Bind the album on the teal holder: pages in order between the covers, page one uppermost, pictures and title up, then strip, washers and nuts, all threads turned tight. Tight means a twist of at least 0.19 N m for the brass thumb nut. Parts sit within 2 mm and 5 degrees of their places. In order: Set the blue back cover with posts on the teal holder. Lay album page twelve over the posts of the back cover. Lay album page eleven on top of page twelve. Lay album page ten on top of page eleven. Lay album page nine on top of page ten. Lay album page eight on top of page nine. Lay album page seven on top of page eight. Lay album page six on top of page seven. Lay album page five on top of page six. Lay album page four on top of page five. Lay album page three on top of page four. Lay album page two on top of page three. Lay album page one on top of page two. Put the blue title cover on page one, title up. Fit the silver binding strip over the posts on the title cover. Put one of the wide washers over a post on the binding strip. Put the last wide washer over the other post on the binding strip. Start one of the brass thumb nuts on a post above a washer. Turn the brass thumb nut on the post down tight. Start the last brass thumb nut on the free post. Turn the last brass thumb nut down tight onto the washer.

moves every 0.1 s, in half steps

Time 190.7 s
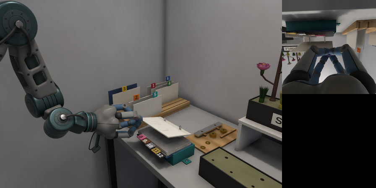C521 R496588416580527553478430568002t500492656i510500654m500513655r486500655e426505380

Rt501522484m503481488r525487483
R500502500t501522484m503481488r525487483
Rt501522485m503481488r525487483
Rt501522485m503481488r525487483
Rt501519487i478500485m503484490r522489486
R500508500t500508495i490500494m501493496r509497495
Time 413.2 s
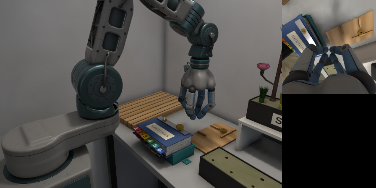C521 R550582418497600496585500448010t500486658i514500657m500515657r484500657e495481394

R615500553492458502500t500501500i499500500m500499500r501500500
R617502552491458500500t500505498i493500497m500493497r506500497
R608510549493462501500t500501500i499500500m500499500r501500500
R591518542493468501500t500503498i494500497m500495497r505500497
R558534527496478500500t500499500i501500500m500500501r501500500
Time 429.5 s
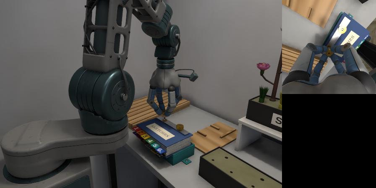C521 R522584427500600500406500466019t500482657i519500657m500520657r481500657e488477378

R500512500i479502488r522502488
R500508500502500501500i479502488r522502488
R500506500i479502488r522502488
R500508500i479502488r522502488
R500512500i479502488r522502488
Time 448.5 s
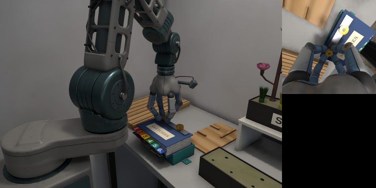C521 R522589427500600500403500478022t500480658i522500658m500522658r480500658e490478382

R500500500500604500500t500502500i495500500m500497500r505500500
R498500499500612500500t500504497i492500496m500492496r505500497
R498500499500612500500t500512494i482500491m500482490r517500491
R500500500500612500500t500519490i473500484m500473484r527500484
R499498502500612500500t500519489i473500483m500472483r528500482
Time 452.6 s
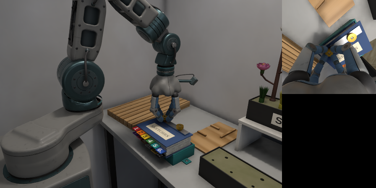C521 R522590427500600500425500434019t500481657i519500657m500519657r482500657e473477402

R500496500500462500500t500498500i502500500m500502500r498500500
R500494500500422500500t500496500i504500500m500504500r496500500
R500496500500394500500m500503499r497500499
R500498500500384500500
R500500500500384500500t500499500m500502500r498500500
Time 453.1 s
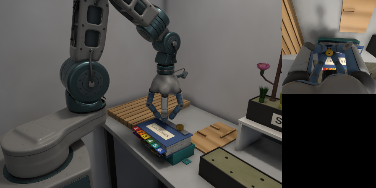C521 R522589427500600500497500400027t500477657i524500657m500523657r478500657e474477400

R500500500500384500500t500499500i501500500
R500500500500384500500t500498500r498500500
R500500500500384500500r498500500
R500500500500384500500m500501500e517498477
R501500498500384500500
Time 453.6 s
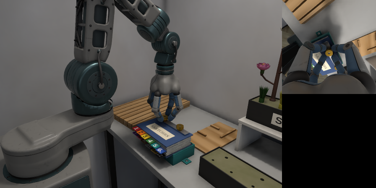C521 R522589427500600500587499450031t500475657i524500657m500525657r475500657e478476395

R501500498502384501500r500500501
R500500500501384503500
R500500500500384500500
R500500500500386500500
R498500499500386500500
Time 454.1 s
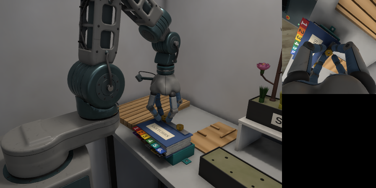C521 R522589427500600500585500552031t500475657i524500657m500525657r475500658e481476390

R500500500500384500500
R500500500500384500500
R500500500500384500500
R500500500500384500500
R502500501500384500500
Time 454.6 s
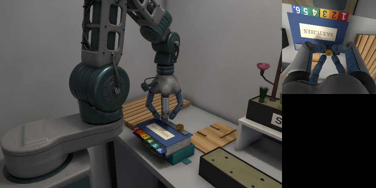C521 R522589427500600500494500600031t500475657i524500657m500525657r475500658e485477387

R500500500500384500500
R500500500500384500500
R500498500500384500500
R500500500500384500500
R500500500500386500500
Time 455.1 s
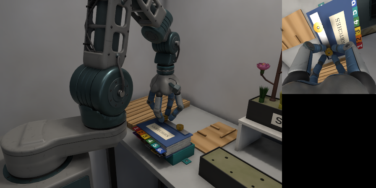C521 R522589427500600500409500541031t500475657i524500657m500525657r475500658e488477384

R500500500500386500500
R500500500500384500500
R501502498500384500500
R500502500502410501500
R500500500502456501500
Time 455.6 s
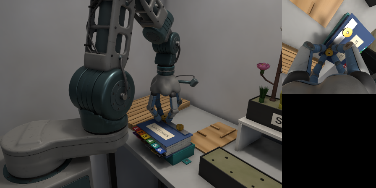C521 R522589427500600500412500452031t500475657i524500657m500525657r475500658e490478381

R500500500500488500500
hold
hold
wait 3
R500502500
hold
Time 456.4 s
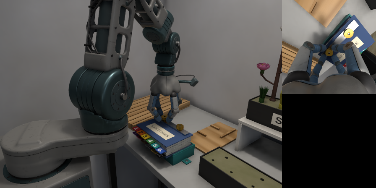C521 R522589427500600500413500450031t500475657i524500657m500525657r475500658e490478382

hold
hold
R500500500500530500500t500509501i496500501m500495500r506500500
R500500500500562500500
R500500500500586500500t500505500i496500500m500495500r506500500
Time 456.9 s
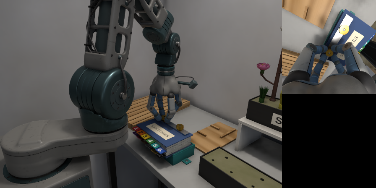C521 R522590427500600500402500478022t500481659i522500658m500522658r480500658e490478382

R498500499500602500500t500500499i494500500m500495500r506500500
R498500499500610500500t500507497i492500497m500494497r507500497
R500500500500612500500t500515493i482500490m500483491r517500490
R500500500500612500500t500522489i473500483m500474484r527500483
R497498501500612500500t500522488i471500482m500472483r529500482
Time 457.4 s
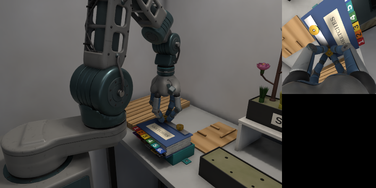C521 R522590427500600500430500572018t500482658i519500657m500519657r482500657e488477384

R497498501499614502500t500521488r528500482
R499498502499614502500i472500483
R499498502500612500500
R499498502500612500500
R499498502500612500500
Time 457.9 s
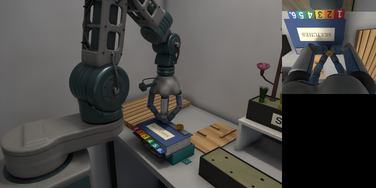C521 R522590427500600500528500596018t500482657i519500657m500519657r482500657e485477387

R499498502500612500500
R498498504500612500500
R501498503500612500500
R501498503500612500500
R501498503500612500500
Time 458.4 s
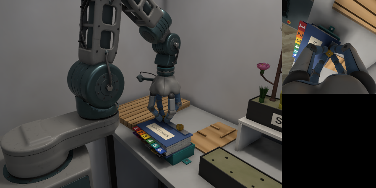C521 R522590427500600500597500524018t500483657i519500657m500519657r482500657e482477391

R501498503500612500500
R501498503500612500500
R501498503501612498500
R501498503501612498500
R502498501500612500500
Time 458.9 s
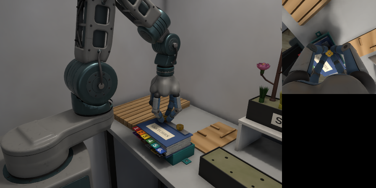C521 R522590427500600500570500429018t500483657i519500657m500519657r482500657e478477395

R502498501500612500500
R502498501500614500500
R502498501500614500500
R502498501498612499500
R500498500498612499500
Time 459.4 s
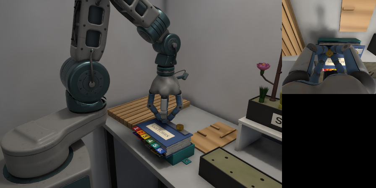C521 R522590427500600500473500404018t500483657i519500657m500519657r482500657e475477400

R500498500500612500500
R500498500500604500500
R500498500500564500500
R500498500500524500500
hold
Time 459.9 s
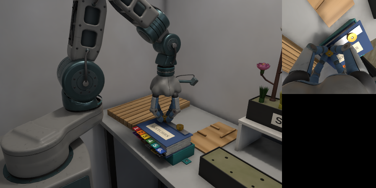C521 R522590427500600500423500436018t500483657i519500657m500519657r482500657e474477402

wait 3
Rt500520489i472499482m500472482r527499482
R498496499i472499482r527499482
Ri472499482r527499482
Ri472499483r527499483
R500498500i472499483r527499483
Ri472499483r527499483
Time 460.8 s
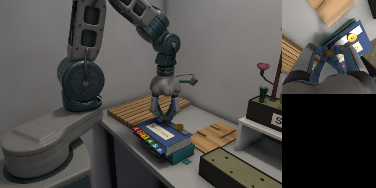C521 R522590427500600500423500436018t500483657i519500657m500519657r482500657e473477402

R500498500500496500500t500510495i485499492m500485492r515499492
R500498500500488500500t500501500i500500499m500501500r500500499
R500496500500462500500t500498500i502500500m500502500r498500500
R500496500500422500500t500496500i504500500m500504500r496500500
R498496499500394500500t500494499i505500500m500505500r495500500
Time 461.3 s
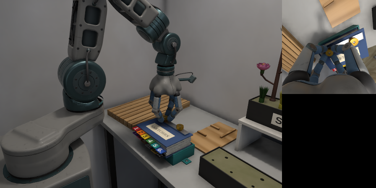C521 R522589427500600500446500416024t500480658i522500658m500522657r480500657e474477401

R501498498500384500500t500494499i505500500m500505500r495500500
R500500500500384500500t500497500i502500500m500501500r497500500
R500500500500384500500
R500500500500384500500i499500500
R500500500500384500500
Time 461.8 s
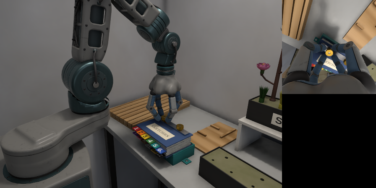C521 R522589427500600500549500413031t500475657i526500657m500525657r475500657e476477397

R500500500500384500500e517500477
R500500500502384501500
R501500498502384501500
R500500500500384500500
R500500500500384500500
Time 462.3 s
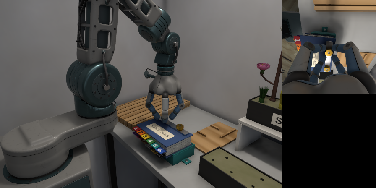C521 R522589427500600500600500502031t500475657i525500657m500525657r475500657e480477392

R500500500500386500500
R500500500500386500500
R500500500500384500500
R500500500500384500500
R501498498500384500500
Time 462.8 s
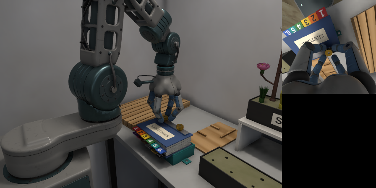C521 R522589427500600500546500589031t500475657i525500657m500525657r475500657e484477388

R500498500500384500500
R500500500500384500500
R500500500500384500500
R500500500500384500500
R500500500500384500500
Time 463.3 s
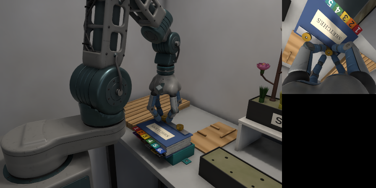C521 R522589427500600500443500582031t500475657i525500657m500525657r475500657e487477385

R500500500500384500500
R500500500500386500500
R500500500500386500500
R500500500500384500500
R500502500500384500500
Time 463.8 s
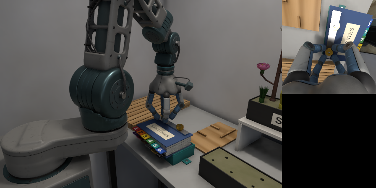C521 R522589427500600500401500489031t500475657i525500657m500525657r475500657e490478382

R500502500502410501500
R501502498502456501500
R501500498501488498500
hold
hold
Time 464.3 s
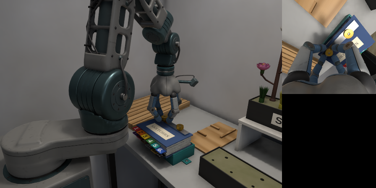C521 R522590427500600500413500450031t500475657i525500657m500525657r475500657e490478381

R500500500500530500500t500505500i495500500m500496500r504500500
R500500500500562500500
R500500500500588500500t500505500i495500500m500496500r504500500
R500500500500604500500t500505500i495500500m500495500r504500500
R500500500500610500500t500501500i499500500r504500500
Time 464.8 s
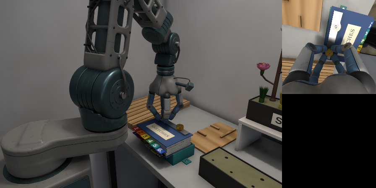C521 R522590427500600500400500508022t500480658i521500658m500521658r479500657e489478382

R499500502499612502500t500505498i493500497m500494498r506500498
R499500502500612500500t500513493i480500489m500481490r518500490
R500500500500612500500t500522487i468500480m500470481r529500481
R500498500500612500500t500523486i466500477m500468478r532500478
R499498502500612500500r531500479
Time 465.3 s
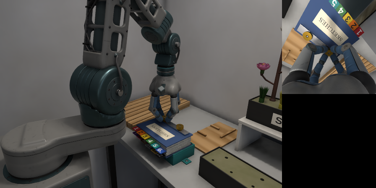C521 R522590427500600500456500590018t500482657i519500657m500519657r482500656e487477385

R499498502500612500500
R499498502500612500500i467500478
R499498502500612500500
R499498502500614500500
R499498502500614500500
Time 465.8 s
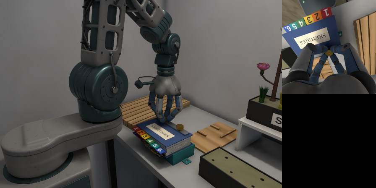C521 R522590427500600500556500583017t500482657i519500657m500518657r482500656e484477389

R499498502500608500500
R499498502500592500500
R499498502500576500500
R499498502500568500500
R499498502500564500500
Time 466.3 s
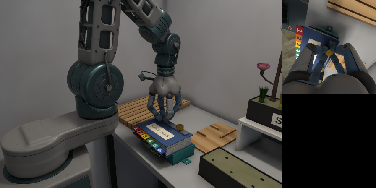C521 R522590427500600500599500515017t500482657i519500657m500518657r482500656e481477392

R499498502500564500500
R499498502500564500500
R499498502500566500500
R499498502500566500500
R499498502500564500500
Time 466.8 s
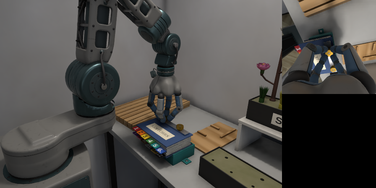C521 R522590427500600500590500456017t500482657i519500657m500519657r482500656e479477394

R499496502500564500500
R499496502500566500500
R501498503500566500500
R502498501500564500500
R500496500500564500500
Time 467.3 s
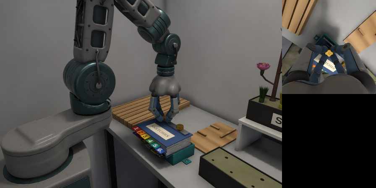C521 R522590427500600500548500412017t500482657i519500657m500519657r482500656e477477397

R499496502500566500500
R499498502500566500500
R502498501500564500500
R500498500500564500500
R500498500500566500500t500519489i470499481m501471481r528499482
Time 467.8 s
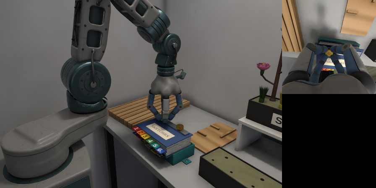C521 R522590427500600500490500401017t500482657i519500657m500519657r482500656e475477399

R500498500500566500500t500515492i476499486m501477486r522499487
R500496500500566500500i476499486m501477486r522499487
R499496502500566500500i476499486m501477486r522499487
R500498500500564500500i476499486m501477486r522499487
R500498500500558500500t500516492i474499485m501475485r523499486
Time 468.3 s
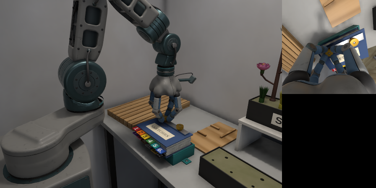C521 R522590427500600500435500424018t500482657i519500657m500519657r482500656e474477401

R500498500500536500500t500518490i471499482m501472482r527499483
R499498502498514499500t500520488i468499479m501469479r530499480
Rt500521488i467499478m501468478r531499479
Ri467499478m501468478r531499479
R500498500502498501500t500516492i474499485m501475485r524499486
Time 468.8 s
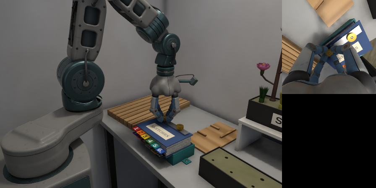C521 R522590427500600500423500436018t500482656i519500657m500519657r482500656e473477402

R500498500502492501500t500506498i491500496m500491496r508500496
R500496500500480500500t500499500i501500500m500501500r499500500
R500496500500442500500t500497500i503500500m500503500r497500500
R500496500500404500500t500496499i504500499m500504499r496500499
R500498500500386500500i502500499m500502499
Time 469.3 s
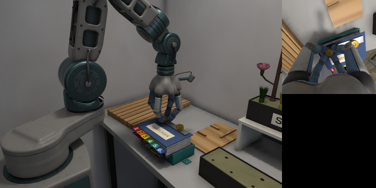C521 R522589427500600500456500410025t500479657i522500657m500522657r479500657e474477401

R500500500500382500500r498500500
R500500500500382500500t500499501i501500501m500501501
R501500498500382500500t500499501r499500501
R501500498502382501500t500499501i501500501m500501501r499500501
R500500500502382501500t500499500i501500500m500501500r499500501e517498477
